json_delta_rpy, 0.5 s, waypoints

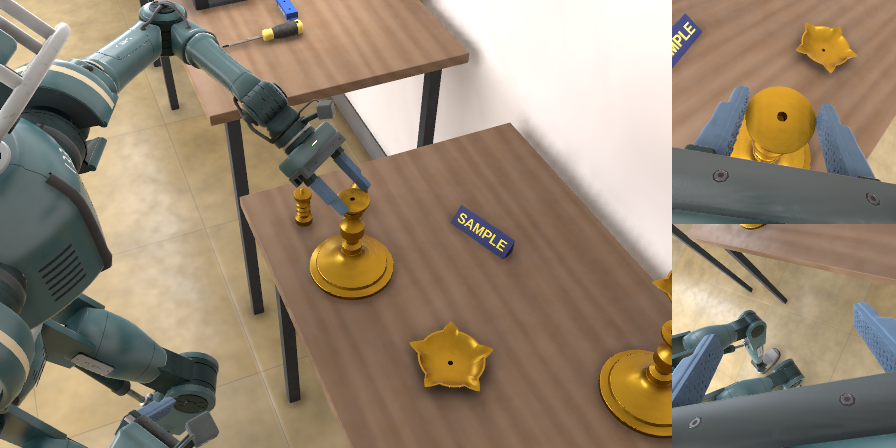R 345 -270 277, 23 70 -67, 84 -49 -23, 110. L 500 220 186, 70 -42 -57, -52 -85 -1, 57. Base. Camera 507 -647 1032, -3 69 -73, 100 4 0

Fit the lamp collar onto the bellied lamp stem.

{"left": {"position": {"x": -0.5, "y": -0.1, "z": -10.4}, "grip": 0.43}, "base": {"forward": 0.2, "left": 0.0, "turn_left": 0.0}}
